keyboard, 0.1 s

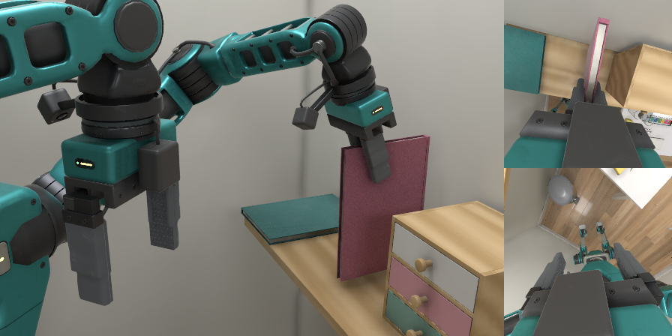R -108 239 424, 0 100 0, -40 0 -92, 94. L 180 257 721, 34 93 13, 40 -2 -92, 17. Camera 1522, 0 33 94, 100 0 0

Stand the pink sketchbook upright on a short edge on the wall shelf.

L> f1 x17
